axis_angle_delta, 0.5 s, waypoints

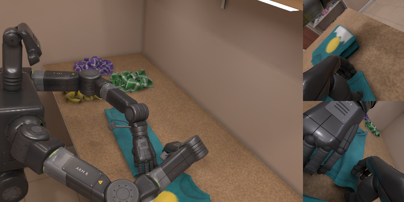R 533 -304 18, 2 12 -99, 14 98 12, 44, tips 15 18 124, 21 77 125, 4 76 125, -12 77 122, -28 79 110. L 410 -277 17, 1 7 -100, 15 99 7, 44, tips 15 -17 125, 21 -76 125, 4 -76 125, -13 -77 122, -28 -79 109. Base. Camera -13 -1008 844, 45 72 -52, 87 -50 6

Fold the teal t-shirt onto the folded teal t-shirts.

right position: 0.0 0.1 -0.5; rotation: 0.41 0.82 0.40 0.2; gripper: 3.0; thumb: 0.1 1.2 -0.2; index: 0.0 -0.7 -0.1; middle: 0.0 -0.4 -0.1; ring: 0.0 -0.6 0.0; little: 0.0 -0.7 0.0
left position: 0.1 0.1 -0.4; rotation: 0.99 0.10 0.02 0.3; gripper: 2.7; thumb: 0.1 -1.4 -0.3; index: 0.0 0.7 -0.1; middle: 0.0 0.4 -0.1; ring: 0.0 0.7 0.0; little: 0.0 0.7 0.0
base: 0.0 0.0 0.0
